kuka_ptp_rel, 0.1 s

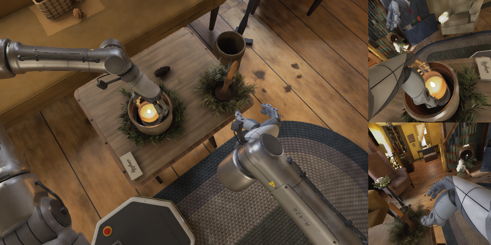R joints 98 25 -78 95 -140 72 -32, 648 189 920, 36 68 -64, 88 -47 0, 62, tips 12 12 134, 25 89 135, 7 90 135, -11 44 71. L joints -4 101 -8 119 132 -51 -47, 421 426 780, -16 -14 -98, -51 86 -4, 79, tips 11 -2 134, 25 -98 136, 7 -97 135, -11 -45 67. Torso joints 538. Camera 348 134 1498, 19 24 -95, 81 -59 2

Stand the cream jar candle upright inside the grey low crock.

R: GRIP(61.5)
L: PTP_REL {A1 0.05, A2 -0.03, A3 0.00, A4 -0.04, A5 -0.01, A6 -0.05, A7 0.01}
L: GRIP(76.9)
L: SET_ring({ring_x 0.0, ring_y 1.3, ring_z 0.8})
